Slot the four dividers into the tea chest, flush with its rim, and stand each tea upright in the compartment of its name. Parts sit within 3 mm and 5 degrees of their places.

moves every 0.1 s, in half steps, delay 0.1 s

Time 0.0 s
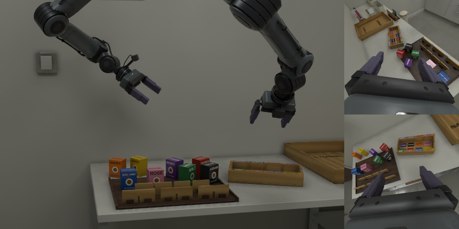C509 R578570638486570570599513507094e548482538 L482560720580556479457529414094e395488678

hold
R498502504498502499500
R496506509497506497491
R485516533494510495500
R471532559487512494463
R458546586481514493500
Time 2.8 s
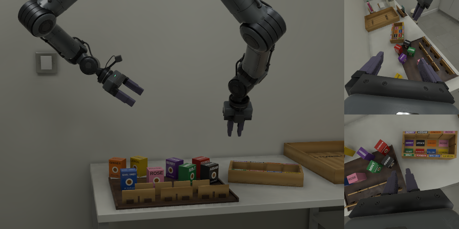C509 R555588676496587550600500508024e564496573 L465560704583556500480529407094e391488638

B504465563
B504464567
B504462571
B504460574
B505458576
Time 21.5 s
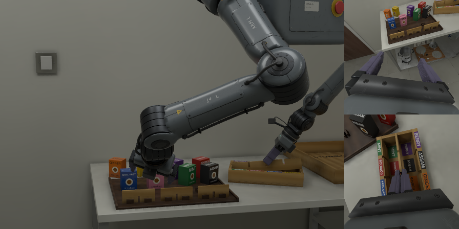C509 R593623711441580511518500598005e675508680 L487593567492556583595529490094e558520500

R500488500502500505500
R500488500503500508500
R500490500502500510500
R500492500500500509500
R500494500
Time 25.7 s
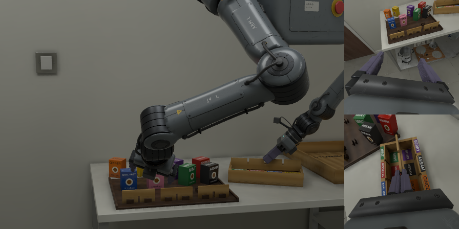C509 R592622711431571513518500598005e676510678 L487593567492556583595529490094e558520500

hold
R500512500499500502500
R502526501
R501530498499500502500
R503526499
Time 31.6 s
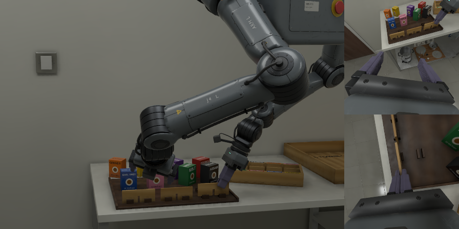C509 R542628652455589491480500598005e638531677 L487593567492556583595529490094e558520500

R502466505500524500500
R506474507500530500500
R511480514500534500500
R516484518500536500500
R521486521500538500500
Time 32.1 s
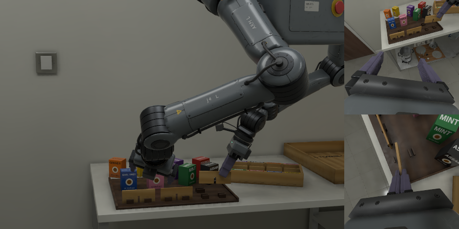C509 R545619655454589504508500600005e646529677 L487593567492556583595529490094e557520500

R529486524500538500500
R533486528500536500500
R538488533500536500500
R542492537500536500500
R548494540502536501500
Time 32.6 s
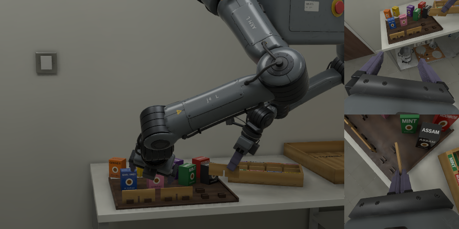C509 R554616663459589519542500591005e656528675 L487593567492556583595529490094e557520500

R553494542502536501500
R560494547500536500500
R564496552500536500500
R566498552501536498500
R567500551500536500500
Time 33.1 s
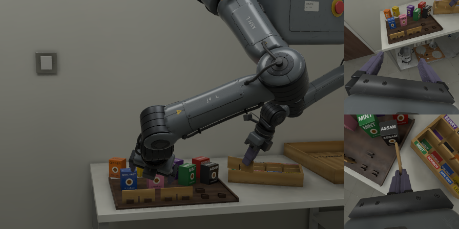C509 R571614677468589532571500571005e667523673 L487593567492556583595529490094e557520500

R572500555500536500500
R576500559500538500500
R575502557500538500500
R569502552501536498500
R562502546501536498500
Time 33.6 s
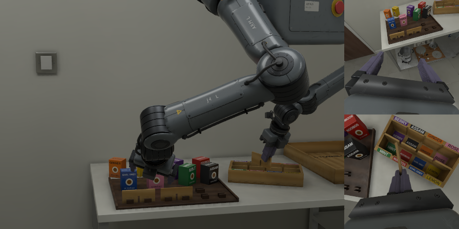C509 R591615691481589542591500542005e677516672 L487593567492556583595529490094e557520500

R556504541500536500500
R548504535500536500500
R543506531500536500500
R535506525500536500500
R529506518501536498500
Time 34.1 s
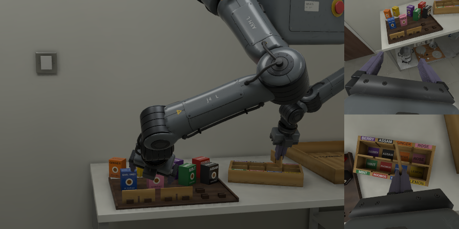C509 R603616700494589545599500512005e680515670 L487593567492556583595529490094e558520500

R520506514501536498500
R514508509500534500500
R509510504500524500500
R504512500500514500500
R500508500500508500500
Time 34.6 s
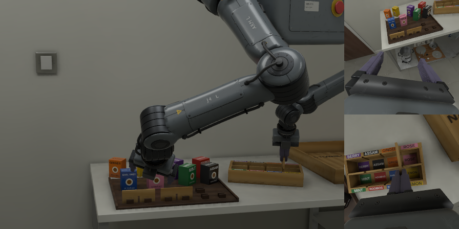C509 R608618703508589545599500483005e678520667 L487593567492556583595529490094e558520500

R500502500
hold
hold
hold
hold
hold
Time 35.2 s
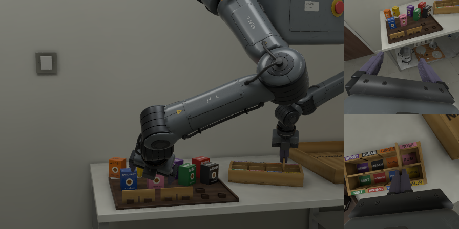C509 R608619703509589545598500481005e678521666 L487593567492556583595529490094e558520500

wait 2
R498506499500498500500
R496510498
R498508499
R501504498
R503502499
R503502499
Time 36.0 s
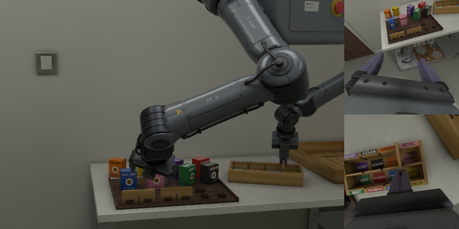C509 R608620702509589545598500482005e677521666 L487593567492556583595529490094e558520500

R502502501
R501502503
R499502502
R496502498
R498504499
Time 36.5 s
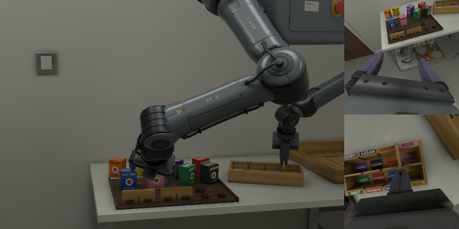C509 R608621703509589545598500482005e677522666 L487593567492556583595529490094e558520500

R500504500
R500504500
R500504500
R500504500
hold
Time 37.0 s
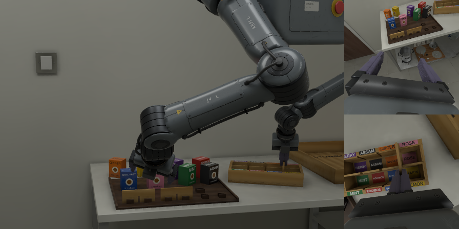C509 R608622703509589545598500482005e676522666 L487593567492556583595529490094e558520500

hold
hold
R500502500
R500506500
R500510500
R500510500
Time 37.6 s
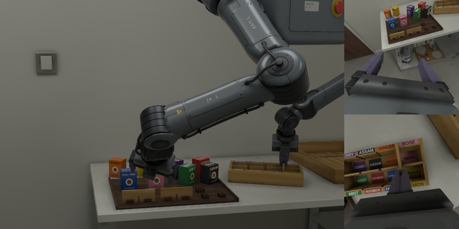C509 R608624703508589545598500482005e676522666 L487593567492556583595529490094e558520500

R500512500
R500512500
R500512500
R500510500
R500500500
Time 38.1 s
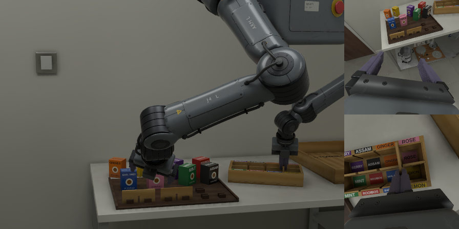C509 R608626703509589545598500482005e675523666 L487593567492556583595529490094e558520500

hold
hold
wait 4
R500498500
hold
hold
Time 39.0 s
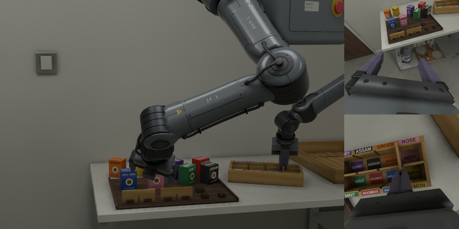C509 R608626703508589545598500482005e675523666 L487593567492556583595529490094e558520500

R503502499
hold
R501502498
R499502497
R498502499
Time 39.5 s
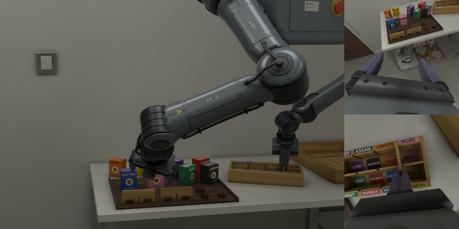C509 R608626702509589545598500482005e675523666 L487593567492556583595529490094e558520500

R498502499
R500502500
hold
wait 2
R500504500
R500508500
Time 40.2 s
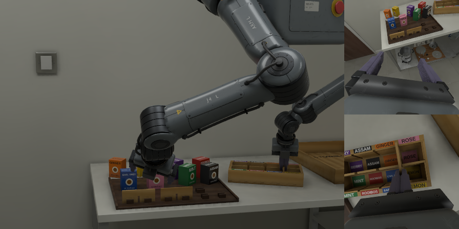C509 R608627702508589545598500482005e674523666 L487593567492556583595529490094e558520500

R500510500
R500510500
R500510500
R499512502
R500512500
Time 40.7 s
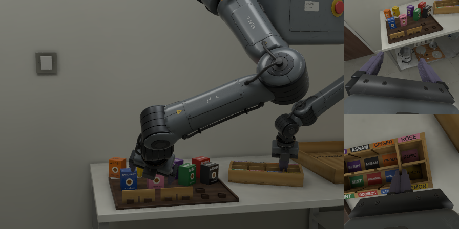C509 R608629702508589545598500482005e673524666 L487593567492556583595529490094e558520500

R500510500
R500510500
hold
R500500500
hold
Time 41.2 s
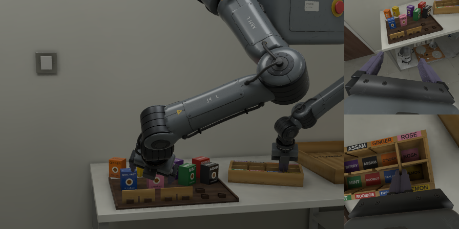C509 R608632702509589545598500482005e672525666 L487593567492556583595529490094e558520500

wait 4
R500500500500500500510
R500500500502500501509
hold
hold
R500496500
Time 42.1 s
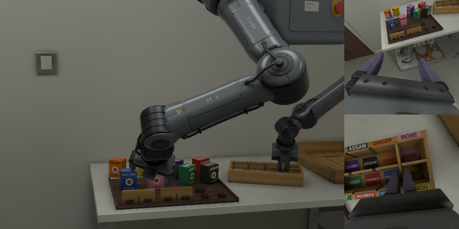C509 R608631702508589546598500482014e672525667 L487593567492556583595529490094e558520500

R500476500
R500454500
R500444500500498500500
R498448499500492500500
R491466496500480500500
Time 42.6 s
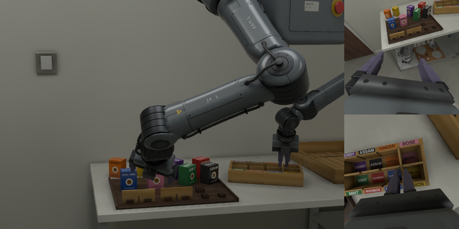C509 R608620702507589546599501484014e677520667 L487593567492556583595529490094e557520500

R482484492500470500500
R469492486500466500500
R455494477500464500503
R443494471500464500500
R433494465502464501500
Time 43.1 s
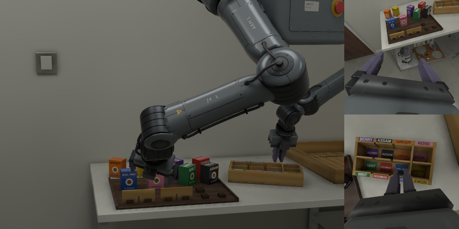C509 R598617697492589546599500516014e676517672 L487593567492556583595529490094e558520500

R423496458502464501500
R413498451500464500500
R407498448500466500500
R409498449500468500500
R420500454502468501500
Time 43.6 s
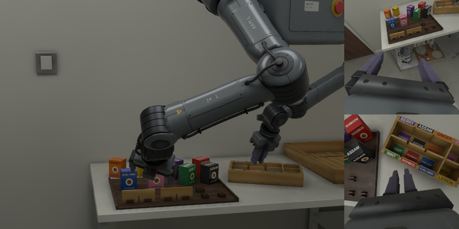C509 R574616685478588541588500547017e665524674 L487593567492556583595529490094e558520500

R429500458502466501503
R433500460499464502500
R433500460499464502500
R434500461500464500500
R435498459500464500500
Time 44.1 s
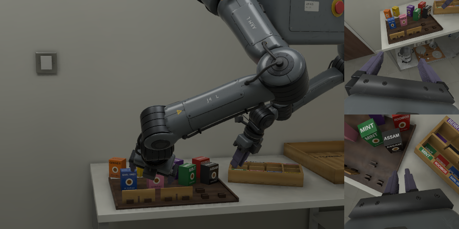C509 R555617673464588532567500574020e653528676 L487593567492556583595529490094e558520500

R433498458500464500500
R432500457499464502500
R422502453499466502500
R414500447500468500503
R411500446500466500500
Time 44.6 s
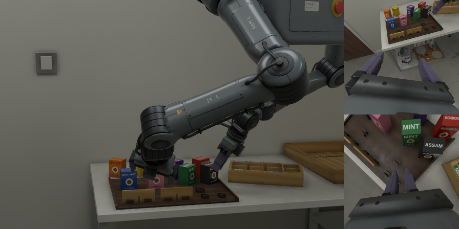C509 R534617661456588519539500592020e637532676 L487593567492556583595529490094e558520500

R416504448499464502500
R428506456499464502500
R437506460500464500500e440504488
R450508466500464500500
R461510471499464502500
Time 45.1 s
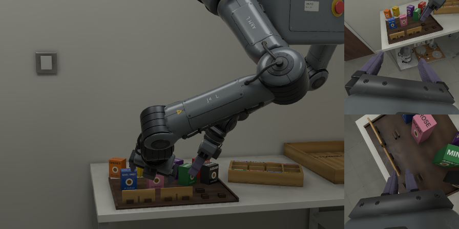C509 R516618650451587504509500600023e621533674 L487593567492556583595529490094e558520500

R472510480499466502500
R482508487500468500500
R491510491500476500500
R497512497500486500500
R501510498500494500500
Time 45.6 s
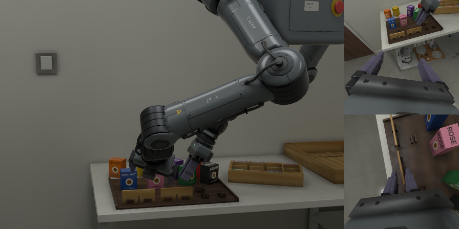C509 R510621646451587490481500598023e611531675 L487593567492556583595529490094e558520500

R500508500500498500500
hold
hold
hold
R502520501
R502540501500500500492
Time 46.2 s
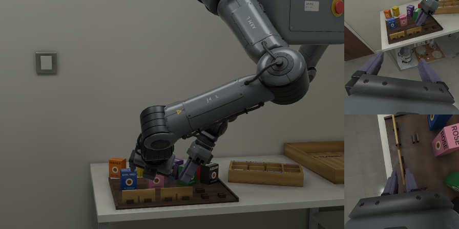C509 R510622645451587490480500598023e611531674 L487593567492556583595529490094e557520500

R501542498
R498532499
R501518503
hold
hold
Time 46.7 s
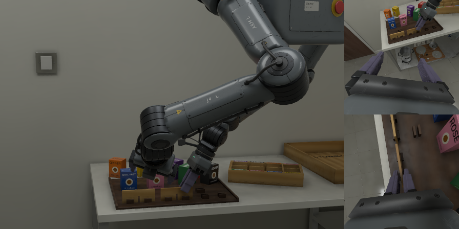C509 R510631646451587490480500598015e608533671 L487593567492556583595529490094e558520500

R500500500500500500485
hold
hold
hold
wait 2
R500476500
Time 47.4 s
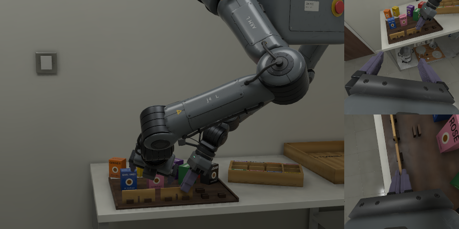C509 R510631646451587490480500598005e608533671 L487593567492556583595529490094e557520500

R500450500500504500500
R502436505500516500500
R507434510500528500500
R514438513500534500500
R520446518500536500500
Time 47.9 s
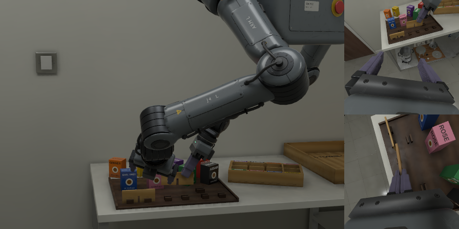C509 R512615648450587499498500600005e616531676 L487593567492556583595529490094e557520500

R528454526500536500500
R534464531500536500500
R543476535500536500500
R550484540500536500500
R557494544500536500500e557502500
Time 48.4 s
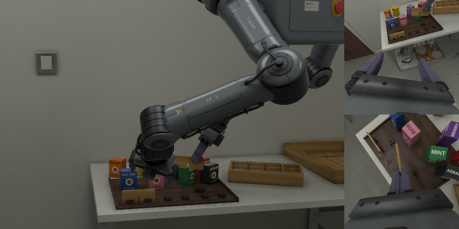C509 R521606655452587514529500596005e625531677 L487593567492556583595529490094e557520500

R563498549500536500500e560500499
R567502551501534498500
R566500552501536498500
R564500552500536500500
R567500551500536500500
